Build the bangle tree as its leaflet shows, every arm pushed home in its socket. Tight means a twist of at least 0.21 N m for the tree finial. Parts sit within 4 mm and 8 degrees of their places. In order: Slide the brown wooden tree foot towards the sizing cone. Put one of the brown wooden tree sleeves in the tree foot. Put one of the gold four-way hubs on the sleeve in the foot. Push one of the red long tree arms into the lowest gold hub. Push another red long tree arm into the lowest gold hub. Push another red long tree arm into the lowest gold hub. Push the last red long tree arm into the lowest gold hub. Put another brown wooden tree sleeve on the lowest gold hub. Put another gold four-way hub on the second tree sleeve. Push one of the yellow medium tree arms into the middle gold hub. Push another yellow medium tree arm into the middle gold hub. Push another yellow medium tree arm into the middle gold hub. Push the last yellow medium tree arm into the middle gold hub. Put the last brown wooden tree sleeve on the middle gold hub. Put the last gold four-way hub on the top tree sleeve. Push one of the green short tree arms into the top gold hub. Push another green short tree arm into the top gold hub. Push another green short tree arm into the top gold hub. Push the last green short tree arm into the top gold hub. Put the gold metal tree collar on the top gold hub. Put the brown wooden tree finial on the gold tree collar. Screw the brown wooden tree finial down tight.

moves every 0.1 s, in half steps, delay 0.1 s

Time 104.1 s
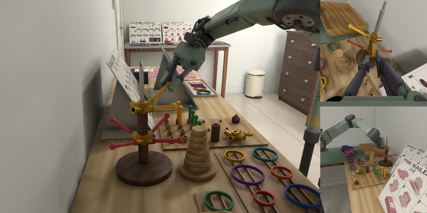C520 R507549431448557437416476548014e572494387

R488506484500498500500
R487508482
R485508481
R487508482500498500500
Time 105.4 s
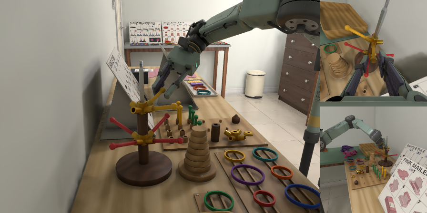C520 R502551425449557435415476546029e572496385

hold
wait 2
R509488513
R521480529500502500500
R533484554497508500500
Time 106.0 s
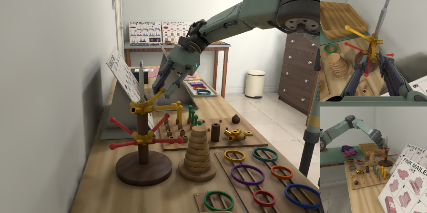C520 R503550426449557435415476547029e572496386

R541500574492518500500
R540518588486526499500
R540534594486532499500
R537542594486532499500
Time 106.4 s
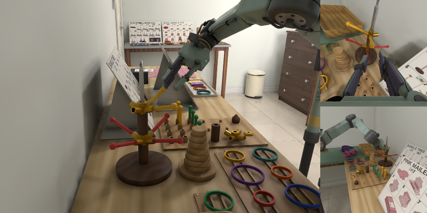C520 R511550440441553439421479557029e569494393

R537548591483534499500
R537550591483534499500
R536552586485534498500
R536556586485534498500
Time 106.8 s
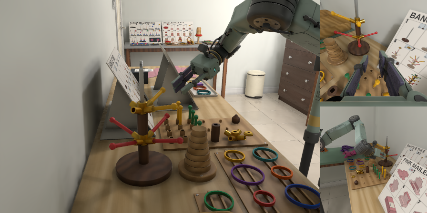C520 R518558457429547447435486575029e562497406

R535560585485534498500
R528560578486532499500
R521556565487528501500
R505538538492518500500
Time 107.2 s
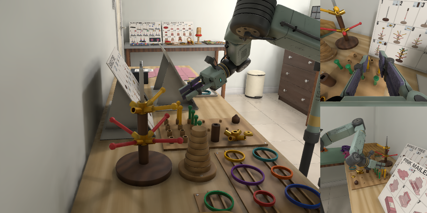C520 R525571476417542462457497590029e557503422

R492524515496510498500
R489510500
hold
hold
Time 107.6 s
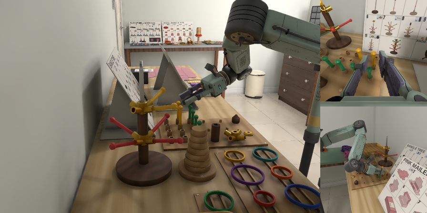C520 R525577481414540468465501594029e556506426

hold
hold
R485506495
R472512490
R467516487
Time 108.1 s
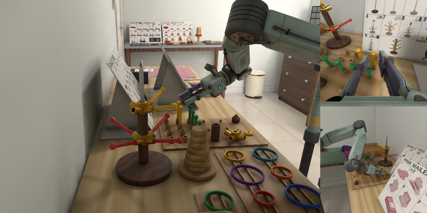C520 R525577481414541468465500594029e556506426

R474512489
R483508494
hold
hold
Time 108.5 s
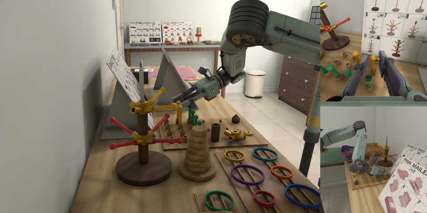C520 R519580479415541468465500594029e556507423

R500500500503500500472
hold
R500500500500500500500
hold
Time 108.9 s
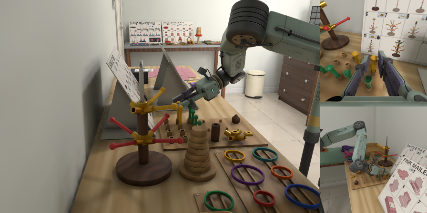C520 R519580479415541468465499594021e556507423

hold
hold
hold
hold
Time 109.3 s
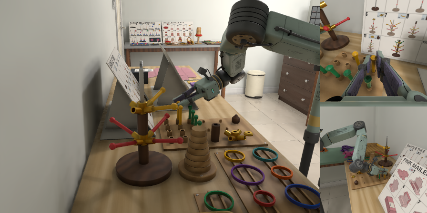C520 R519580479414541468465500594014e556507423

R500478500
R499456499
R489436488496502493500
R474432475492504486500e524456440
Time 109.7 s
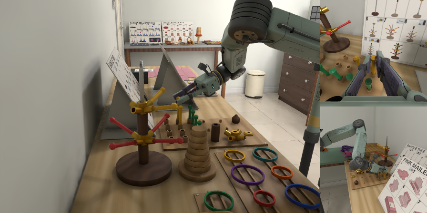C520 R519574479415541468465500594014e557505422

R455442457488504475500e523476416
R443460444484506468500e518506407
R436474436482508465500e518512416
R435476435482508465500e514520427
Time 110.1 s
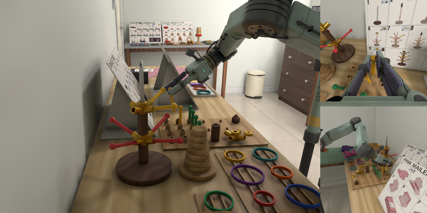C520 R509564469422554467470515594014e561500407

R436476436482508465500e512516445
R438476438482508465500e513500464
R438474438482510465500e508504476
R438474438482510465500e501518483
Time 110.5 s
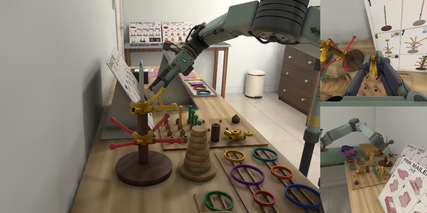C520 R496559456436567463481534592014e564502396

R436478436482508465500e496516496
R438478438480508467500
R439474437480508467500
R440474438482508465500
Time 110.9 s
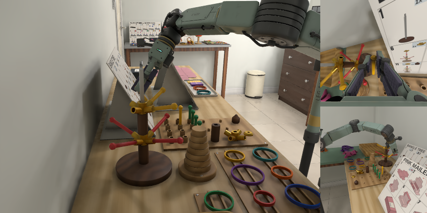C520 R483554443452576457497548588014e563504395

R439474439482508465500
R439474439482510465500
R443476441482510468500
R451480444483508472500
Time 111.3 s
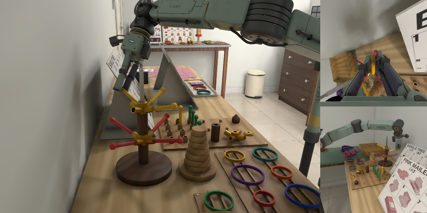C520 R470549430470581449516557581014e560504404

R474490456487506482500
R494498473492504491500
R503500486
R502500496499500499500
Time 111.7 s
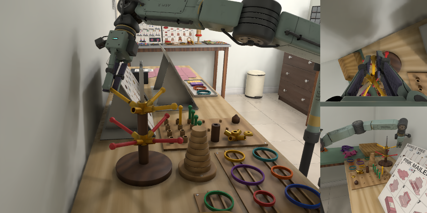C520 R466547423477580445525560576014e558506412

hold
hold
R502502496499498501500
R505502493499496501500
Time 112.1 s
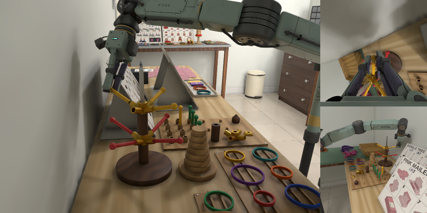C520 R466547422478580444526560576014e558506412

R507504490
R513506491
R516508488
R520508487
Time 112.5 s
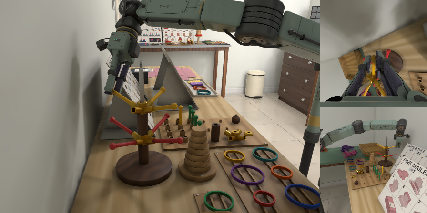C520 R468548420478579443524561576014e558505409

R519508485
R519508488
hold
hold
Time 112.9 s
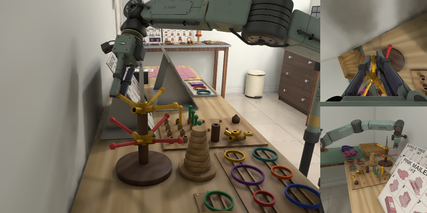C520 R471549418478579443524561576014e560504403

R503502497500498497500
hold
R503502497499498499514
hold
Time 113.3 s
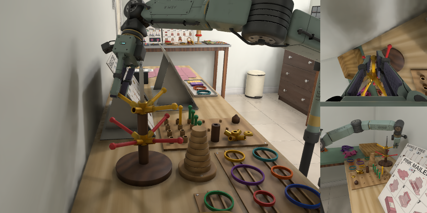C520 R471549418478579443524561576015e560504403

hold
hold
hold
hold
hold
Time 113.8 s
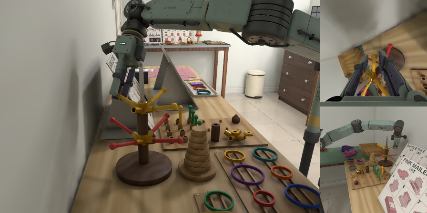C520 R472550417479579443524561576029e560505403

R502484511
R509470524501500501500
R528470542507498510500
R549484550510496520500
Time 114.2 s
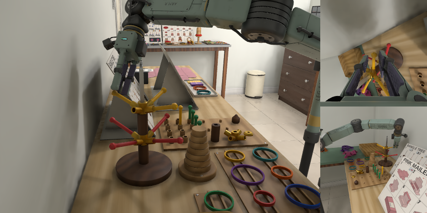C520 R473546421478579443523561576029e560503404

R560502551514494528500
R563514548518492532500
R565522547520490531500
R565524547520490531500e522504453
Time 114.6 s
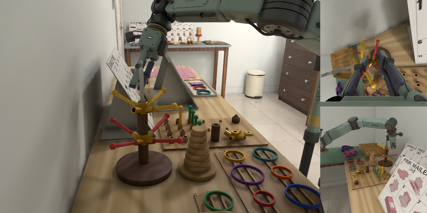C520 R485547431464579451508555583029e566499394

R564526549520492533500e517510460
R564530549518492532500
R562530549518492532500
R563532551518492532500
